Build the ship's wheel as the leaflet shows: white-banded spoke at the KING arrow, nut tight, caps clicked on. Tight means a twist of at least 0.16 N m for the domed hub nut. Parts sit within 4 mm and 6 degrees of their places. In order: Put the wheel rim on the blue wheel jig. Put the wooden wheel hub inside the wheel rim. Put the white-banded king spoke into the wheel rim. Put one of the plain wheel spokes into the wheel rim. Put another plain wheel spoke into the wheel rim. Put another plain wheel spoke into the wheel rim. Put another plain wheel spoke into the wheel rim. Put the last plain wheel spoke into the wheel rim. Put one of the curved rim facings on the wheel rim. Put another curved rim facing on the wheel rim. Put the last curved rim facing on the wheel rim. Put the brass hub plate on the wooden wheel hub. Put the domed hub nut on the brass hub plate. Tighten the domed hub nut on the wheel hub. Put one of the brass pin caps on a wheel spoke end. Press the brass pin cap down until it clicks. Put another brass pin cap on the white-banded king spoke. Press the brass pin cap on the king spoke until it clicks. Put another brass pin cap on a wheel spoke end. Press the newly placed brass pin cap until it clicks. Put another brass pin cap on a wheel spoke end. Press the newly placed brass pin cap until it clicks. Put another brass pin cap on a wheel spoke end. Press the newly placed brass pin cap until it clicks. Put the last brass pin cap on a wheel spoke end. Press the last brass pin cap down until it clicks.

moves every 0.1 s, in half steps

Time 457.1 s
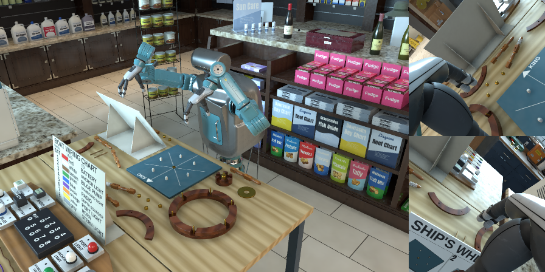C528 R405665685500600500417500444096t515488623i521606624m504606625e413664753 L488668612500600500583500556096t515512623i521394624m504394625e552674605

hold
R500496500 L500496500
R501484501e506488500 L501484501e502488504
R503470503e510474501 L503470503e506472505
R506458503499500501500e513464501 L504458504499500501500e507460507
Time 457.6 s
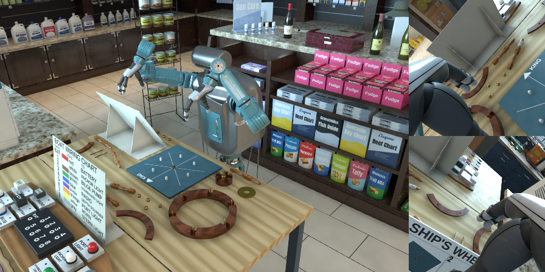C528 R406661685500600499417500444096t515488623i521606624m504606625e414661753 L488664612500600500583500556096t515512623i521394624m504394625e552671605

R504450501e517460497 L503452503e499458507
R500446500e518456492 L500446500e495454509
R500452500e517460494 L499452499e496456507
R500456500e515462495 L500454500e499458507
R500456500e516460498 L500456500e502458507
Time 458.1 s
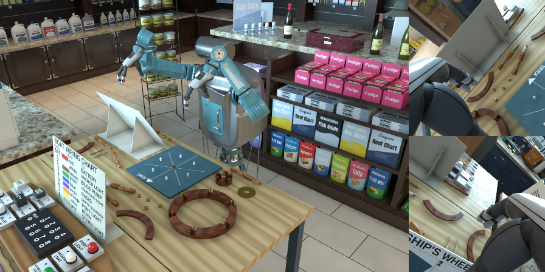C528 R406649686500600499417499444096t515488623i521606624m504606625e419650752 L488652612500600500583501556096t515512623i521394624m504394625e551659608

R500456500e514460500 L500458500e502460507
R499462499e513464498 L500462500e503462506
R499460499e514462497 L499458499e500460506
R500458500e513462498 L499458499e502460507
R500460500e511464497 L500462500e500462506
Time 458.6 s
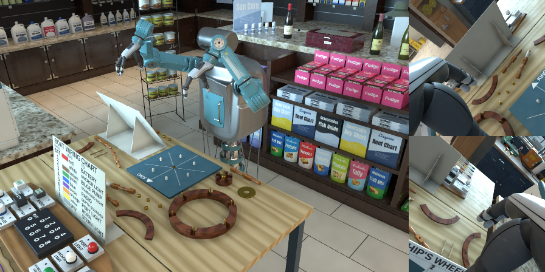C528 R406636685500600499417499444096t515488623i521606624m504606625e422640751 L488640612500600500583501556096t515512623i521394624m504394625e552648609

R499460499e513464495 L500460500e500462506
R499458499e514462494 L499456499e500458506
R499460499e513462495 L499458499e500458506
R499468499e510468495 L499468499e503462506
R496480499501500499500e507480496 L499478499501500499500e506472503
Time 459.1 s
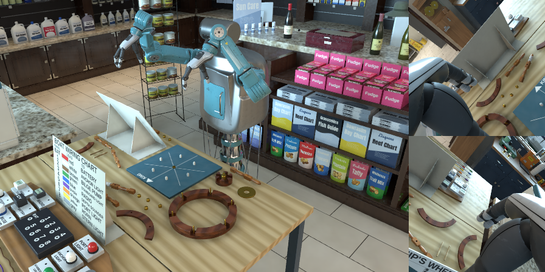C528 R405626685500600499417499444096t515488623i521606624m504606625e426631750 L488630612500600500583500556096t515512623i521394624m504394625e552637611

Re504492496 L497492497
hold
hold
hold
hold
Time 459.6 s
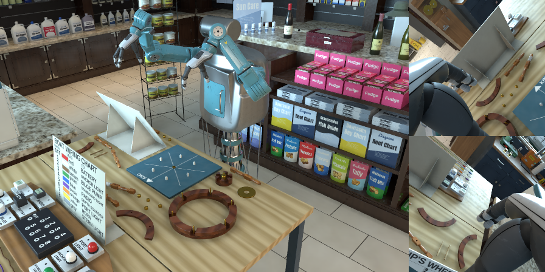C528 R405626685500600500417500444096t515488623i521606624m504606625e426630750 L488629612500600500583499556096t515512623i521394624m504394625e552636611

hold
B500502501
B501509503
B503519506
B505529509
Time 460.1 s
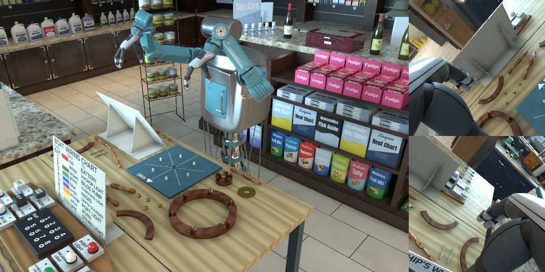C528 R408626679500600499418500443096t515488623i521606624m504606625e428630745 L492629607500600500582500557096t515512623i521394624m504394625e555636608

B506539512
B507547514
B507554516
B508559518
B509563519
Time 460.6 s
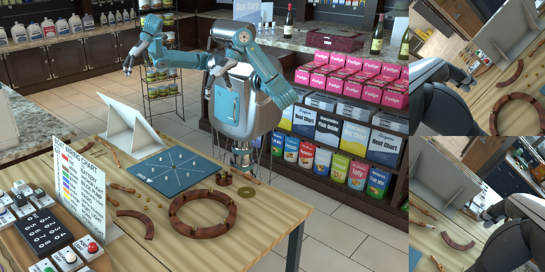C528 R426626645500600500422500438096t515488623i521606624m504606625e440630715 L513629578500600500578500562096t515512623i521394624m504394625e575636585

B509565520
L500500500 B508565520
B508564520
R501498502 B508560519
B508555517
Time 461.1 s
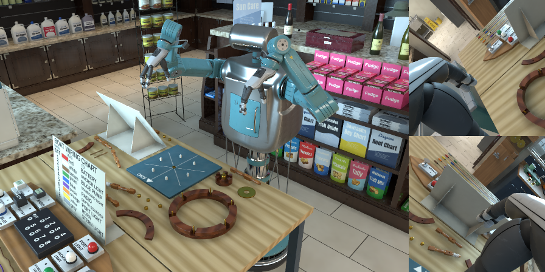C528 R448626609500600500426500433096t515488623i521606624m504606625e459629676 L540629548500600500574500567096t515512623i521394624m504394625e604636557

B507549515
B506541513
B505532510
B503523507
B502513504
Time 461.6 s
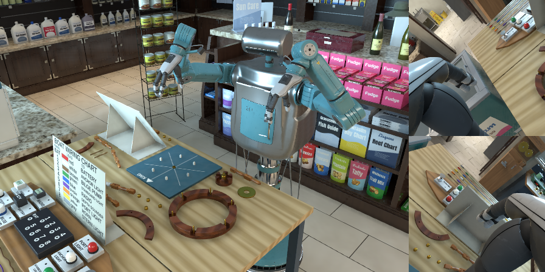C528 R464626585500600500429500429096t515488623i521606624m504606625e472629653 L559629528500600501571500571096t515512623i521394624m504394625e622636541

hold
hold
hold
hold
hold
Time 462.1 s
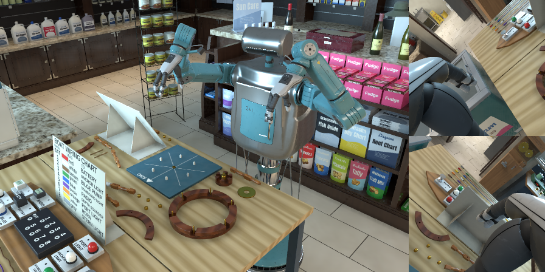C528 R464626585500600500429500429096t515488623i521606624m504606625e472629652 L559629529500600500571500571096t515512623i521394624m504394625e622636540

hold
hold
R503522498500492500500t500502501i500498501m500498500e489514508 L492518503500504500500t500498501i500502501m500502500e513506501
R507546493500482500500t500507501i500493501m500492500e477528519 L485540506500510500500t500493501i500507501m500508500e524512503
R507572490500472500500t500511501i500489501m500488500e467538529 L475566510500516500500t500489501i500511501m500512500e537518500
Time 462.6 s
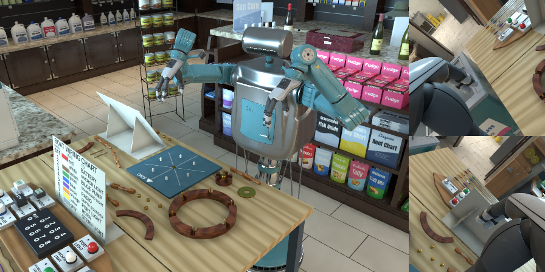C528 R465632584500600500436500423093t515493624i521600626m504601625e470632654 L557635529500600500574500567092t515507624i521400626m504399625e625637540

R508586487500466500500t500513500i500487500m500488500e462542540 L468584513500520500500t500487500i500513500m500512500e533528506
R511596485500462500500t500512500i500489500m500488500e468554535 L464594516500522500500t500488500i500511500m500512500e526538501
R513598483500462497500t500512500i500489500m500488500e477564526 L463596514501524502500t500488500i500511500m500512500e518542502
R511600485500462497500t500507500i500489500m500488500 L463598514501524502500t500488500i500511500m500512500
R512600486499462498500t500506500i500496500m500495500 L463598514500524500500t500494500i500504500m500505500
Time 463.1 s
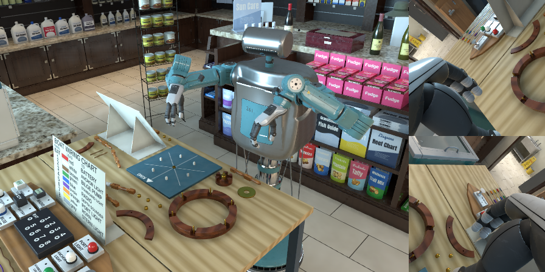C528 R468658580500600500465500406057t515510624i521581626m504582625e463647662 L547660533500600500586500551054t515488624i521419626m504418625e631646541

R512598486500462500500t500504500i500496500m500495500 L463598514500522500500t500496500i500504500m500505500
R512598486500462500500t500504500 L462596515500522500500t500498500m500501500
R511598485500462500500m500499500 L463596517501524502500t501486499i500511499m500505499
R511598485499462498500t501514499i500490499m500495499 L463598517501524502500t500499500i500502500m500501500
R511598485499462498500t500502500i500498500m500499500 L463598514500524500500i500498500
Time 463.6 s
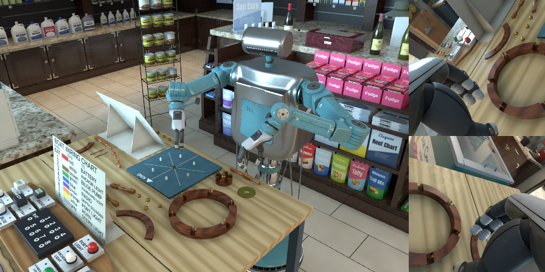C528 R471681576500600500496500400046t515517624i521577625m504578625e463664665 L538683537500600500594499533040t516479624i521426625m504422625e630657541

R514598485500462500500i500502500 L463598514500524500500i500496500
R514598485500462500500m500502500 L463596514498522501500
R511598485500462500500t500497500 L464596516498522501500
R511598485500462500500m500501500 L463598517501522502500
R512598486500462500500 L463596514501522502500
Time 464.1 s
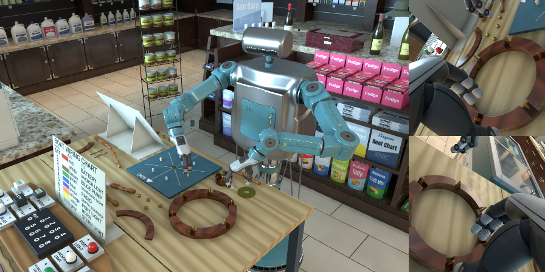C528 R475710572500600501534500406048t515515624i521578625m504578625e468675663 L527712542500600501599499510048t515485624i521422625m504422625e624669542

R512594486500466500500 L469588512498520501500
R509584489498472501500 L477576509498516501500
R505562494498482501500 L487556507
R503540498 L494536502500504500500
R502520499500498500500 L498516501
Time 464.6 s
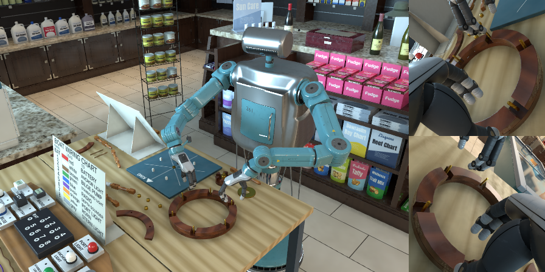C528 R476727570500600500550500413048t515515624i521578625m504578625e474681659 L523727543500600500600500500048t515485624i521422625m504422625e619677545

hold
L500500500
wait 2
R498514501 L499516498
R498530504 L497532500
R500542503 L497542500501498502500
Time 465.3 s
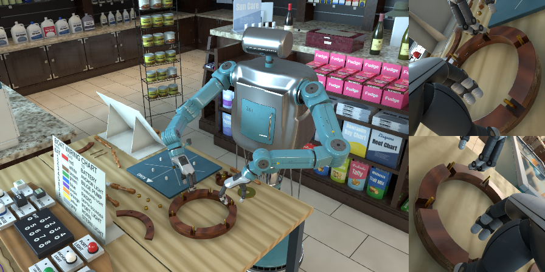C528 R476730570500600500550500414048t515515624i521578625m504578625e475683659 L523731543500600500600500500048t515485624i521422625m504422625e618678545

R498544501498500501500 L500544500
R500544500 L500546500
R500542500 L500544500
R500534500 L500536500
R500526500 L500526500
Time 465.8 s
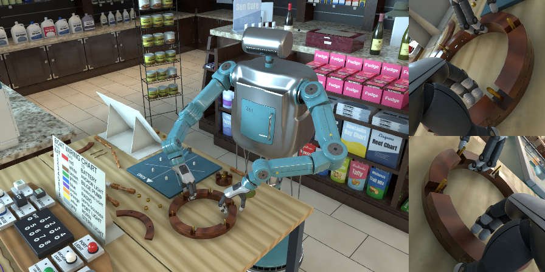C528 R476741570500600500550500414048t515515624i521578625m504578625e478686658 L523742543500600500600500501048t515485624i521422625m504422625e618683548

R500514500 L500514500
R500504500
hold
hold
Rt500505500i500495500m500495500 Lt500494500i500505500m500505500
hold
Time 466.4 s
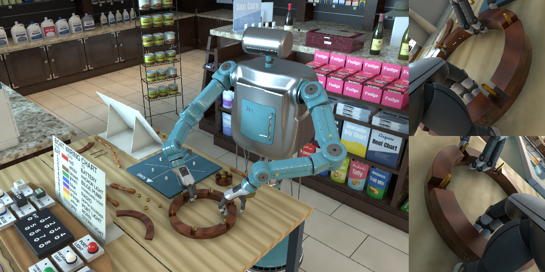C528 R476743570500600500550500414047t515516624i521577625m504577625e479687658 L523744543500600500600500501046t515484624i521423625m504423625e618684548

Rt500505500i500495500m500495500 Li500505500m500505500
Rt500504500i500495500m500495500 Lt500496500i500504500m500505500
Rt500504500i500495500m500495500 Lt500496500i500504500m500505500
Rt500504500i500495500m500495500 Lt500496500i500504500m500505500
Rt500504500i500499500m500501500 Lt500496500i500504500m500505500
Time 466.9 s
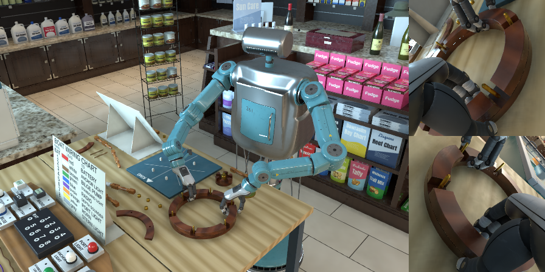C528 R476743570500600499550500414032t516523624i521570626m504570626e479687658 L523744543499600500600501501031t515477624i521430625m504431625e618684548

Rt500504500i500501500m500501500 Lt500496500i500502500m500501500
Rt499504500 Lt500495500i500499500
Rt499504500 Lt501486497i500509498m500506498
Rt499500500i500498500 Lt502472490i499519494m500512496
Rt501514496i500489497m500494498 Lt504462483i499527490m500516494
Rt503528489i499479493m500489496 Lt504463483
Rt505538482i499473490m500486495 Lt505462482i499527489m501517493
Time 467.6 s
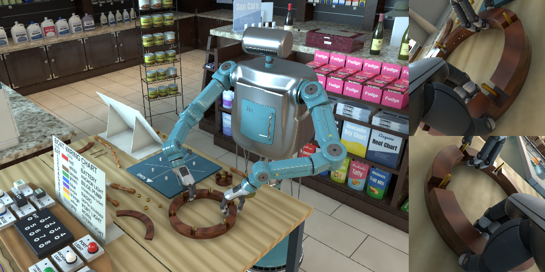C528 R476743570500600500550500414025t515529624i521569625m504570625e479687658 L523744543500600500600500501024t515472624i521433625m504433625e618684548

hold
Rm501486495
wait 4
L498496501
hold
hold
hold
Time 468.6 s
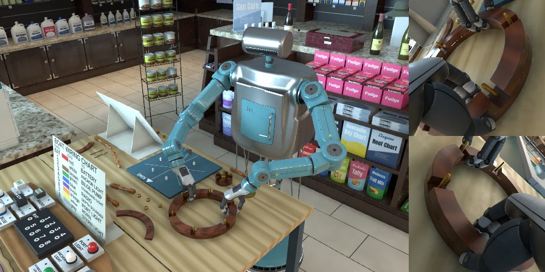C528 R476743570499600500550500413025t515530624i522569625m505569625e479687658 L523743543500600500600500501024t515472624i521433625m505433625e618684548

R502484499e490490503 L498482501
R502462499 L498462501
R502436499 L498436501e507468485
R501418504 L498418504
R496418522499504498500 L491416519498504501500
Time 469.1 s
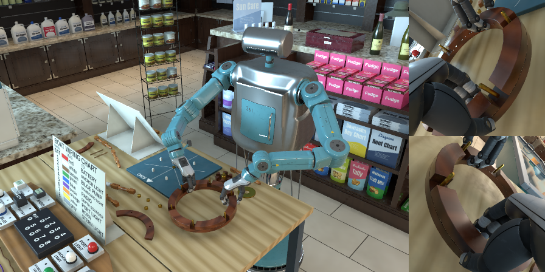C528 R476732571499600500550500413025t515530624i522569625m505569625e475683660 L522732543500600500600500501024t516472624i521433625m505433626e618678545

R489432547499508498500 L481432536501508502500
R484460573499512498500 L469458557501512502500
R479484591499514498500 L462482571500516500500
R478496600500516500500 L460496578498518501500
R477498602500516500500 L458498579500516503500
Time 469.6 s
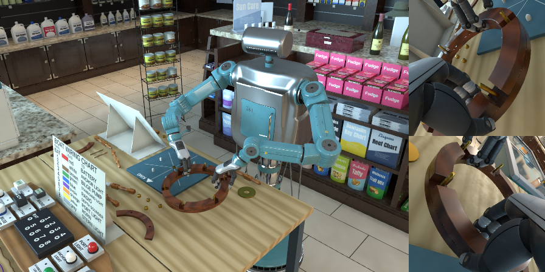C528 R471723592499600500539501408025t515530624i522569625m505570625e465684681 L514723560500600500599500488024t516472624i521433625m505433626e610678545

R479498601499516498500 L457500578501516502500
R478498600499516498500t506536483 L457498578501516502500
R478498600499516498500 L457498578498516501500
R480500598499516498500 L457498578498516501500
R480500598499516498500e500466606 L456498579501516502500e440504519
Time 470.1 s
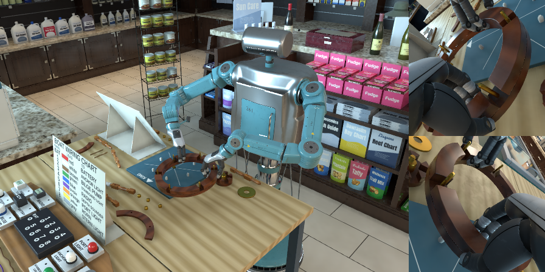C528 R466723616499600500526500404025t515530624i522569625m505569625e462683710 L504723578500600500597500475024t516472624i521433625m505433626e595681549

R478498597499516498500 L456498579501516502500
R478498597500516500500 L456498579501518502500
R480496596500516500500 L456498579500518503500
R480498596499516498500 L456498579500516503500
R479498594499516498500 L454500577501516502500
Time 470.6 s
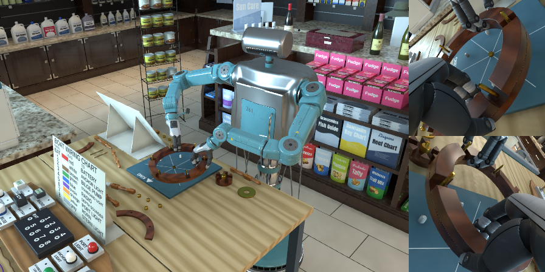C528 R460723645500600501511501401025t516529624i522569625m505569625e466668736 L491723601500600500591500460024t516472624i521433625m505433626e578682557

R479502591498516501500 L454504577501516502500
R480508586498516501500 L458508572500514503500
R485522565498512501500 L468522555500510503500
R489534540 L480536534501506502500
R494534516500504500500 L490536514501504502500
